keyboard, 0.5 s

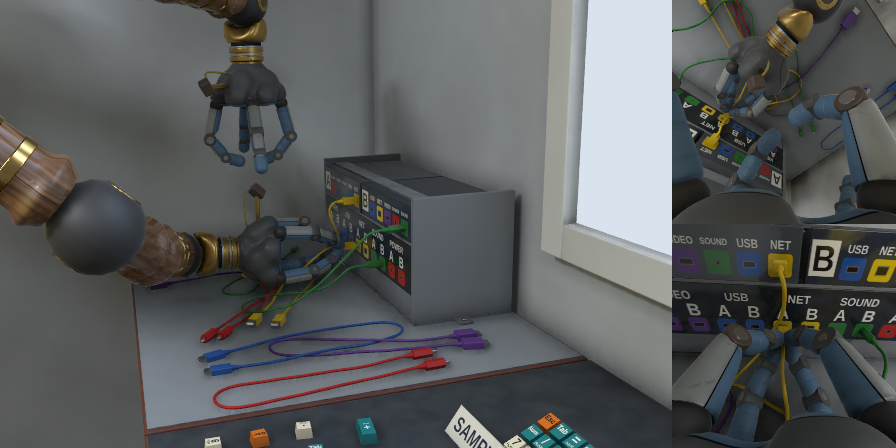R -12 345 1254, 96 6 29, 17 67 -72, 1, tips 0 -13 177, 12 0 178, 0 8 178, -11 -1 178. L -157 189 1272, 0 100 -1, -98 0 -22, 22, tips 0 21 163, 146 0 157, 0 -21 163, -145 0 158. Base. Camera 1209, -1 23 97, 100 3 0

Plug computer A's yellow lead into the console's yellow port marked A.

R> d13 f1 w3 x1 thumb 0 2 -1 index -4 0 -3 middle 0 -4 -2 ring 3 0 -3
